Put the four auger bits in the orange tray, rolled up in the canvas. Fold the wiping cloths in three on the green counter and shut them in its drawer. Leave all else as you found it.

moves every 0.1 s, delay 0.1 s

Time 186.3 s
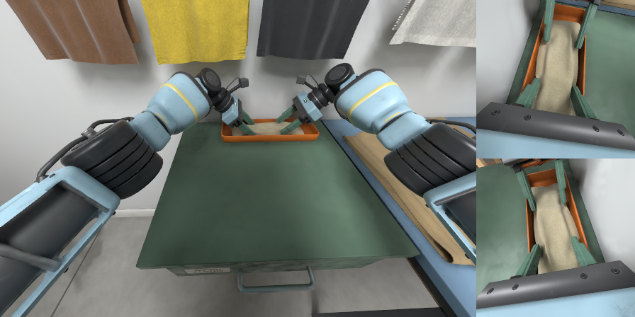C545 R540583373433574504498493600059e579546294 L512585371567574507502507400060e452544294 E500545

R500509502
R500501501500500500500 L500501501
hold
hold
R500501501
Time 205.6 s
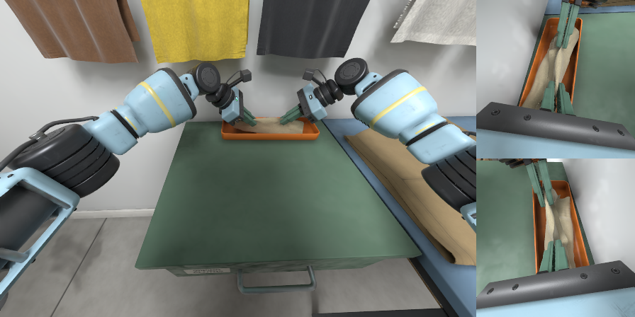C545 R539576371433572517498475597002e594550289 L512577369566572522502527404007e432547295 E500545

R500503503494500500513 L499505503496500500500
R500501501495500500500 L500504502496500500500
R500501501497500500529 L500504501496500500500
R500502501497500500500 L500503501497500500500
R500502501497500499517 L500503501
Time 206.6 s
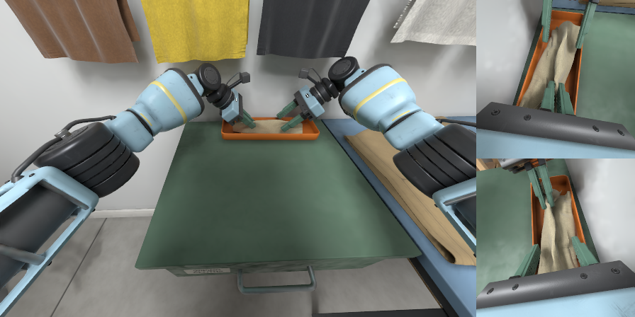C545 R539578373433574506498490599062e581546293 L512580371566574513502516401007e441546295 E500545

hold
hold
hold
hold
R500502500
R500504501
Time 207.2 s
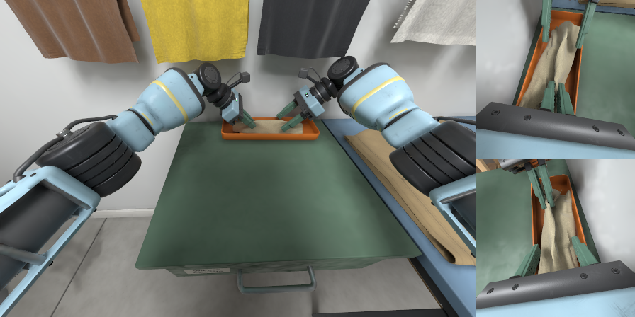C545 R539578373433574505498491600062e580545294 L512580371566574513502515401007e442546295 E500545

R500505501499499500500
R500504500
R499504500
R500505500
R500505500
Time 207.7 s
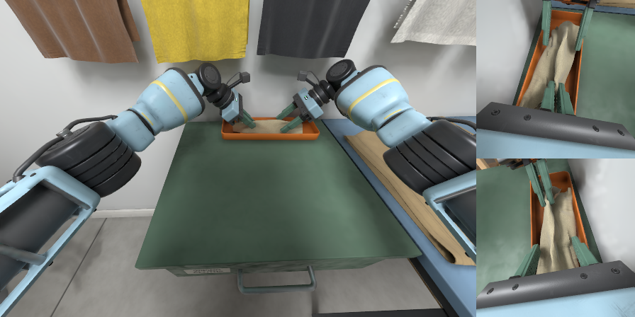C545 R539581373433574504497492600062e577545294 L512580371566574513502515401007e442546295 E500545

R500504500499500499500
R500504500
R500504500500500500500
R500505500
R500504500
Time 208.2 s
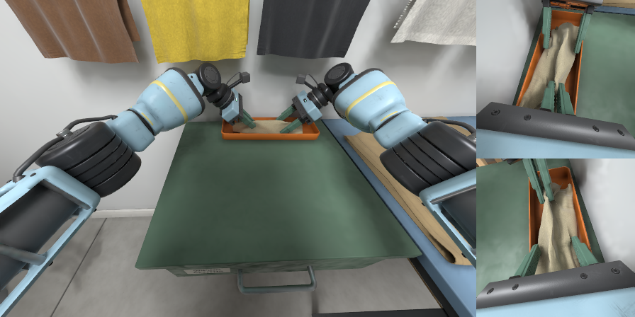C545 R539583373433574504497493600062e576545294 L512580371566574513502515401007e442546295 E500545

R500506500
R500507500 L500501501
R500506500
R500500500 L500500500
hold
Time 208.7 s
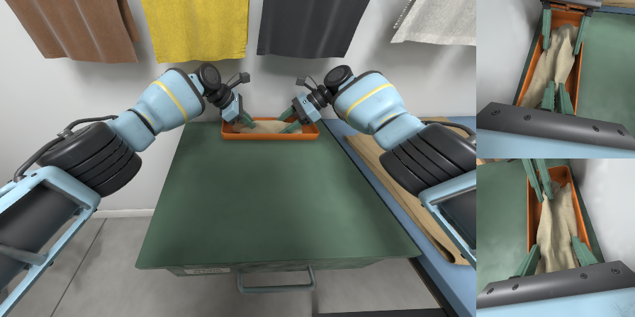C545 R539583374433574504497492600062e576546295 L512580371566574513502515401007e442546295 E500545

hold
R500500499500500500500
hold
hold
hold
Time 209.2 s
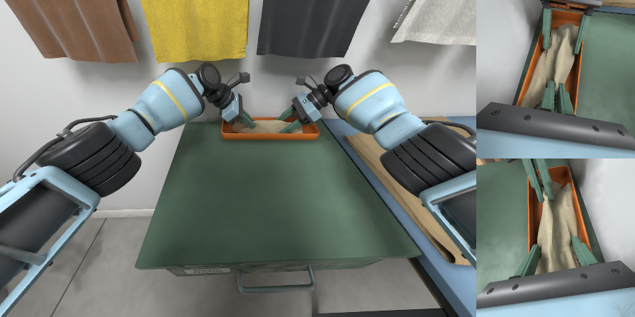C545 R539583373433574504497492600062e577546294 L512580371566574513502515401007e442546295 E500545

R500501500499500500490
R500501500499500500490
hold
hold
R500504499500500499492
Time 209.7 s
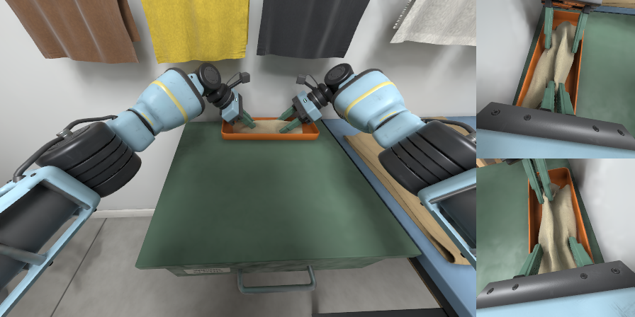C545 R539583374433574504497492600053e576545295 L512580371566574513502515401007e442546295 E500545

R500504499
hold
hold
R500504500499500500490
hold
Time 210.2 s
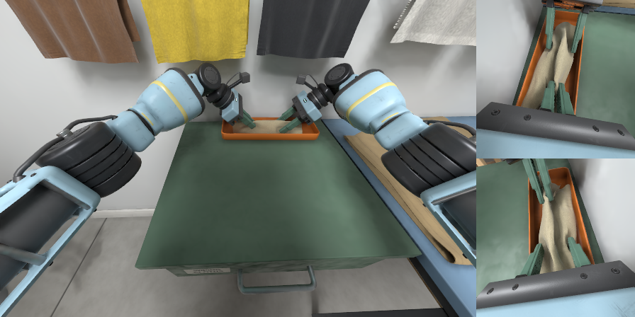C545 R539582373432574504498492600042e577546294 L512580371566574513502515401007e442546295 E500545

hold
hold
R501507500499500499490
hold
R500508499499500499490
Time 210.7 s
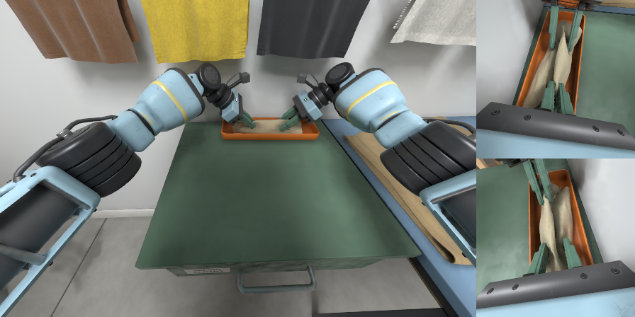C545 R539582374432573504498492600031e576545295 L512580371566574513502515401007e442546295 E500545

hold
R500510499499500498490
R500510499499500498490
R501511499499500498493
R501511499499499499493
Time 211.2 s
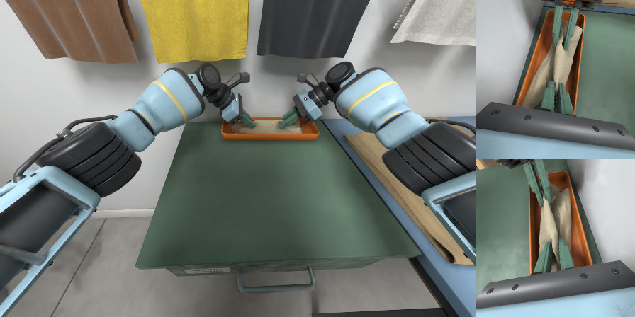C545 R539581374432573505498491600007e578546295 L512580371566574513502516401007e442546295 E500545

hold
R501512500498500498500
hold
hold
hold
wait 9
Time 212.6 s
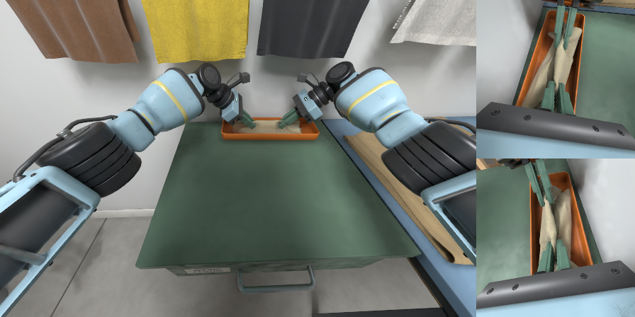C545 R539581374432573504497491600007e577545295 L512580371566574513502516401007e442546295 E500545

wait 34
R502510500500501498500 L501499501501500500500
R502507499502501498500 L501497501503500500500
R502505499504500497500 L500497500504500500500
R502502499504500498500 L500496499503500499500
R501499499504501499500 L500495500503500499500
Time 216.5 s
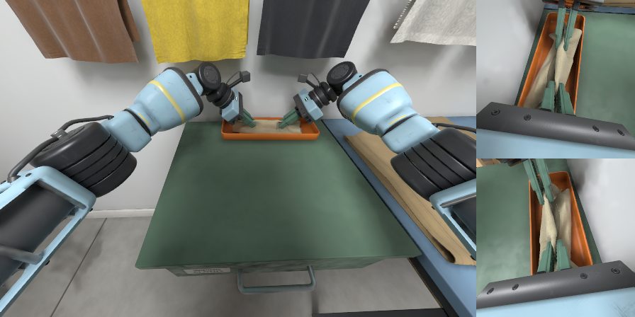C545 R539581373433574508498488599007e583548293 L512579370566573516502519402007e439546295 E500545

R501497499505501499495 L501495500504500500500
R501494500506500499500 L501494500504500500500
R500492499506500500500 L500493499503500500500
R500492499505500501500 L500493499503500500500
R501493499505500501500 L500494499504500500500
